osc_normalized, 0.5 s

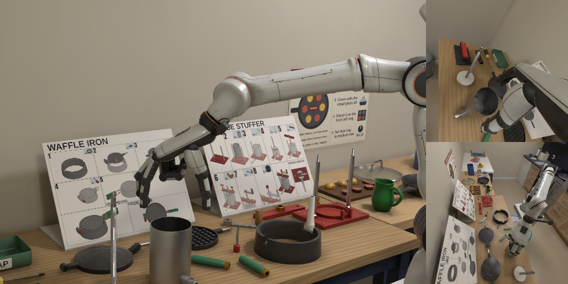R 469 478 207, -1 -1 -100, 70 71 -1, 125, tips 21 -7 176, 33 139 178, 9 140 178, -14 57 94, -30 55 84. Base. Camera -680 1251 691, 77 -59 -24, -60 -80 4

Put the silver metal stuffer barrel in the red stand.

[0.002, 0.007, -0.049, 0.004, 0.008, 0.014, -0.84, 0.000, 0.000, 0.000, 0.000, 0.000, 0.000, 0.000, 0.000, 0.000, 0.000, 0.000, 0.000, 0.000, 0.000, 0.000, 0.000, 0.000, 0.000]
